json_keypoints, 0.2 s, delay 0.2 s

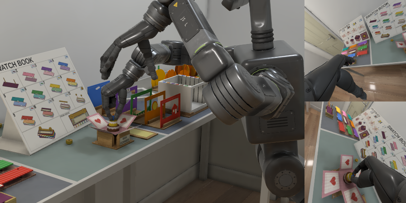R 502 -60 891, 3 0 -100, 91 40 3, 0, tips 15 39 124, 16 56 125, 7 44 65, -10 43 58, -22 41 53. L 408 294 1112, 0 0 -100, -100 0 0, 96, tips 15 12 123, 21 -106 124, 4 -106 125, -13 -107 122, -28 -104 102. Base. Camera 269 1505 1384, 7 -96 -27, -100 -7 2
{"right": {"points": [498.6, -60.4, 1011.2, 492.8, -63.8, 890.9, 511.1, -55.8, 891.5], "thumb": [15.4, 38.8, 124.3], "index": [16.4, 55.9, 125.1], "middle": [6.6, 44.3, 65.2], "ring": [-9.6, 42.5, 58.0], "little": [-21.8, 41.4, 52.7]}, "left": {"points": [408.0, 294.2, 1232.0, 350.0, 294.1, 1112.0, 466.0, 294.1, 1112.0], "thumb": [15.1, 12.0, 123.1], "index": [21.1, -105.7, 124.2], "middle": [4.0, -106.2, 125.3], "ring": [-12.5, -106.9, 121.5], "little": [-28.1, -104.4, 102.2]}, "base": [0.0, 0.0, 0.000]}

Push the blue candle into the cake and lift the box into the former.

{"right": {"points": [498.1, -60.7, 985.3, 491.2, -64.7, 865.1, 509.5, -56.7, 865.5], "thumb": [16.5, 45.8, 122.2], "index": [17.5, 49.3, 123.1], "middle": [6.5, 44.9, 65.3], "ring": [-9.7, 42.6, 57.9], "little": [-21.4, 41.2, 53.1]}, "left": {"points": [407.3, 294.2, 1232.1, 349.3, 294.3, 1112.1, 465.3, 294.3, 1112.0]}, "base": [0.1, 0.1, 0.000]}
